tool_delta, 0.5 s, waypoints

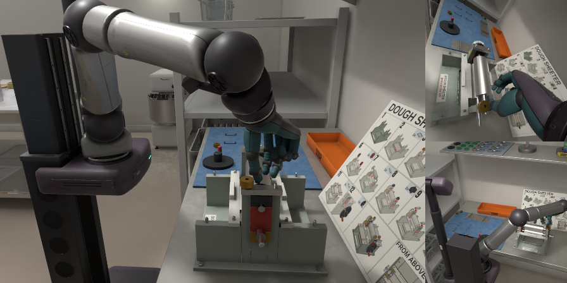R 86 251 516, 0 100 0, 62 0 78, 22, tips 17 33 123, 24 70 125, 7 70 125, -10 40 66, -22 39 60. Base. Camera 439, -1 34 94, 100 2 0

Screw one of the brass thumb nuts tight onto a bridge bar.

R515470503500500500509t497491502i500501500m500500500r500500500l500500500 B500500500
